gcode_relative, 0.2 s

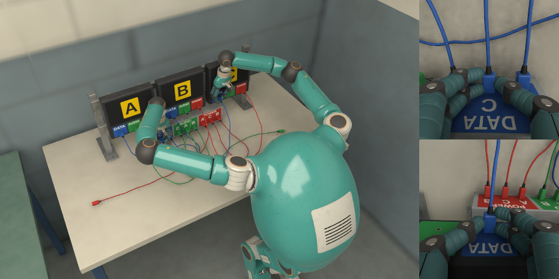R 579 20 990, 12 6 -99, -13 99 4, 9, tips 0 -13 145, 12 14 146, -12 13 147. L 579 335 866, 12 -3 -99, 8 100 -2, 10, tips 0 14 145, 12 -14 146, -12 -13 147. Base. Camera -629 710 2087, 63 -33 -70, -48 -88 -2

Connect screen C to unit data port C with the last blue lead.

T1 G91 G1 X-5.3 Y1.3 Z1.7 A0.0 B0.0 C0.0 S11.3
T1 M100 (thumb) 0.0 -10.6 4.6
T1 M100 (index) 0.0 10.3 3.2
T1 M100 (middle) 0.0 10.4 3.7
T2 G91 G1 X-5.2 Y0.7 Z2.8 A0.0 B0.0 C0.0 S11.4
T2 M100 (thumb) 0.0 12.1 4.7
T2 M100 (index) 0.0 -10.3 3.2
T2 M100 (middle) 0.0 -10.8 3.7
M100 (base) 0.6 0.0 0.0
